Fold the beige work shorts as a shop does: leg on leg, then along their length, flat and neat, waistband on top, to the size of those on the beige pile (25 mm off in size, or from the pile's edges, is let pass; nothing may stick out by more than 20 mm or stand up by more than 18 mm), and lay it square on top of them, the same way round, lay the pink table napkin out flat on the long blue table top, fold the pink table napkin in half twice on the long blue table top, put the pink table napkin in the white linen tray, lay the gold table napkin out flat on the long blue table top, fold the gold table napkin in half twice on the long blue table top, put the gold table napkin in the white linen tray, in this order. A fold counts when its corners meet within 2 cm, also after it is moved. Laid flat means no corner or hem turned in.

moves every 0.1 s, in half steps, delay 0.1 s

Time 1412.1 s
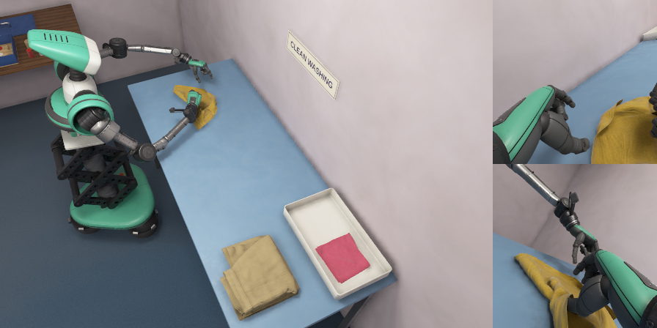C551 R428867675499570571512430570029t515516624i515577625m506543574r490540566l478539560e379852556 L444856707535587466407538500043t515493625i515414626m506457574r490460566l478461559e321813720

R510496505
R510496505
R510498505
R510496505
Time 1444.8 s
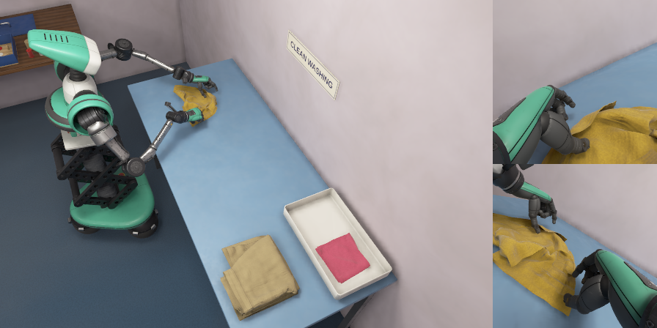C551 R436872637513593535578469554020t514522625i515571625m506543574r490540566l478539559e369855536 L452871693544587480413537469043t514493625i515414626m506457574r490460566l478461559e330811713

L500504500
L500504500
L500504500
hold
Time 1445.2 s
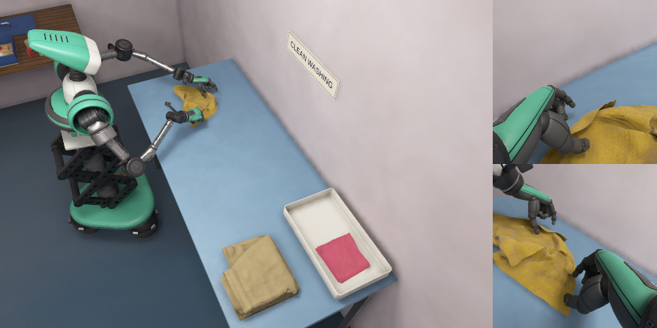C551 R436872637513593535578469554020t514522625i515571625m506543574r490540566l478539559e369855536 L452871693544587480413537469043t514493625i515414626m506457574r490460566l478461559e330812713

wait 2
L498500500
L498502500
L500504500
L500504500
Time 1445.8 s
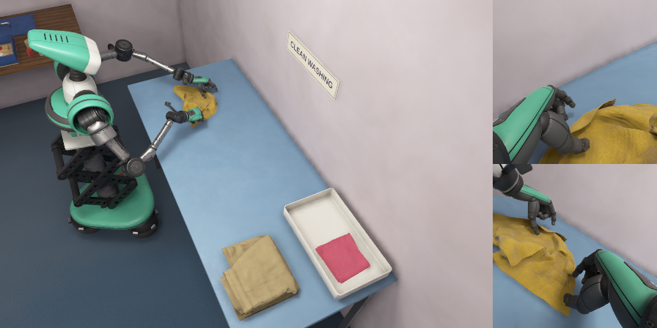C551 R436872637513593535578469554020t514522625i515571625m506543574r490540566l478539559e369855536 L452872693544587480413537469043t515493625i515414626m506457574r490460566l478461559e330813713

L500506500
Lt501500500
hold
Lt500501499
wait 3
Lt500501500
hold
R500502500
R500504500 Lt500502501
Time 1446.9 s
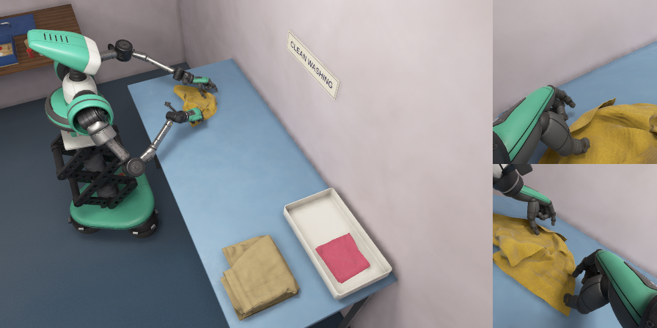C551 R436872637513593535578469554020t514522625i515571625m506543574r490540566l478539559e369855536 L452872693544587480413537469043t515493624i515414626m506457574r490460566l478461559e331813713

hold
R500502500
L500506498
R502502500
hold
